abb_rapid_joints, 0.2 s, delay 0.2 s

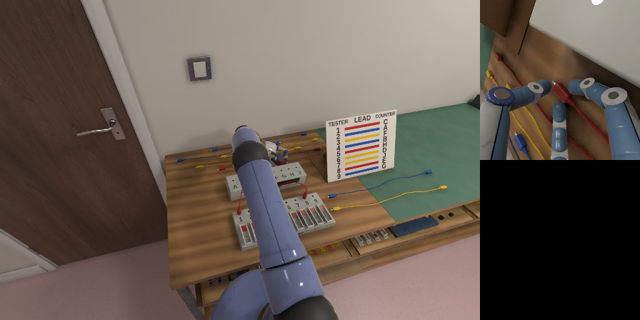R joints -2 68 -17 57 -34 63 -71, 651 -241 820, -8 -72 -69, 7 69 -72, 25, tips 0 -21 146, 18 10 147, -19 10 146. Torso joints 480. Base. Head -15 44. Camera 19 130 1509, 70 -19 -69, -26 -97 0
MoveAbsJ [-2.3,67.6,-17.4,56.8,-34.2,62.7,-71.1], vmax, fine, tool0;
g_MoveTo 25.1;
Set_thumb [0.0,-20.8,146.2];
Set_index [17.5,9.6,146.7];
Set_middle [-18.5,9.8,146.3];
Set_torso [480.2];
Set_base [0.0,0.0,0.0];
Set_head [-15.1,43.9];

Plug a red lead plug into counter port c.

MoveAbsJ [-2.3,67.6,-17.4,56.8,-34.2,62.7,-71.0], vmax, fine, tool0;
g_MoveTo 11.6;
Set_thumb [0.0,-14.3,146.2];
Set_index [9.7,5.5,145.9];
Set_middle [-12.4,7.2,146.3];
Set_base [0.2,0.0,0.0];
